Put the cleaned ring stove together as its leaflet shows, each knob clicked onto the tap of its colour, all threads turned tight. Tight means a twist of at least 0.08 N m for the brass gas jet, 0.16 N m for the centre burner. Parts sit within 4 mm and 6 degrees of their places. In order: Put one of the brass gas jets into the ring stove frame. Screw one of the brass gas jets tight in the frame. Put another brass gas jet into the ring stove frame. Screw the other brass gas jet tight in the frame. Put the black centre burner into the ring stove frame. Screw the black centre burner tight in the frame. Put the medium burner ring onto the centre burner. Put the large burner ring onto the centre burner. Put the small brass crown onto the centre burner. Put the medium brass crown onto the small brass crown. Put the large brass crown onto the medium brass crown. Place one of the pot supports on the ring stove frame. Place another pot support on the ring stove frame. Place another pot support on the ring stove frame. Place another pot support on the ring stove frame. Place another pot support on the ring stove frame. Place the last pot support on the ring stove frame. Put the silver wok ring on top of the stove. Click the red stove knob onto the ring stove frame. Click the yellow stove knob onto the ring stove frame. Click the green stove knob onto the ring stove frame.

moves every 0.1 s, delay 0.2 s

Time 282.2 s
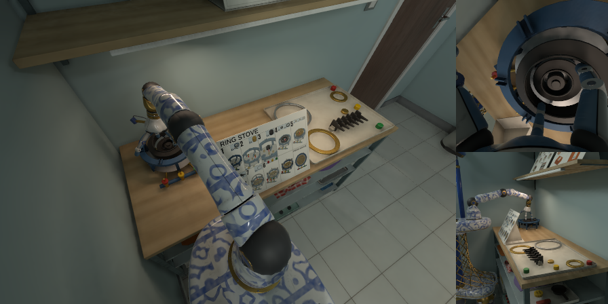C552 R421669393486596476549528582142t500391627i557557646m445557646e474592342

R501500500
R501501501i567503441
R501501501m431502441
R500500500i567503441
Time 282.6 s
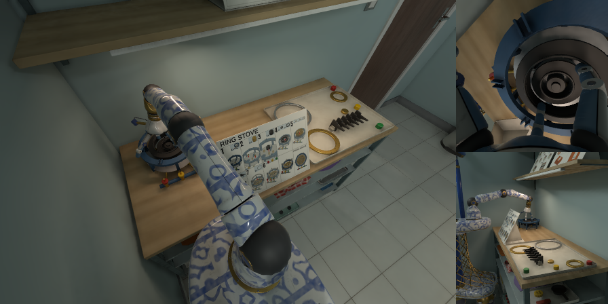C552 R421671393486596476549528582142t500391627i557557646m445557646e474593342

R500500500
R500501500i567503441
R501501501
R501502500i567503441m431502441
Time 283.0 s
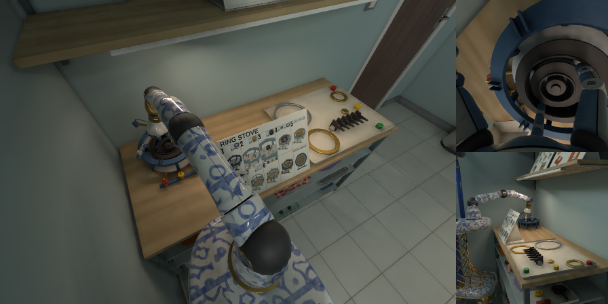C552 R421674393486596476549528582142t500391627i557557646m445557646e474594342

R501502500
R501502501
Ri567503441
hold
